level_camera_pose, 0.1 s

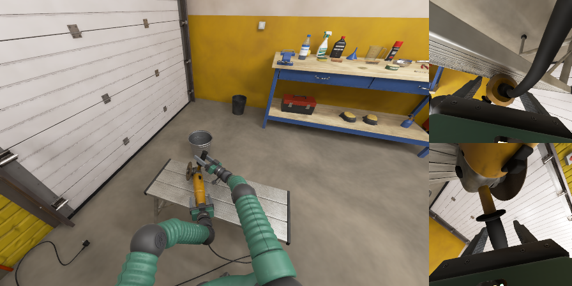R -96 726 724, -77 -17 62, -51 -42 -75, 68. L -85 850 500, -19 39 90, -98 -1 -21, 95. Base. Head -29 40. Camera 1382, 0 65 76, 100 0 0
R476681431423483562449458425068 L479712375481539590402499479095 B500500500 E500500

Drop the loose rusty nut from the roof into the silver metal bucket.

R478682430424485563448457426068 L479710374481539590402499479095
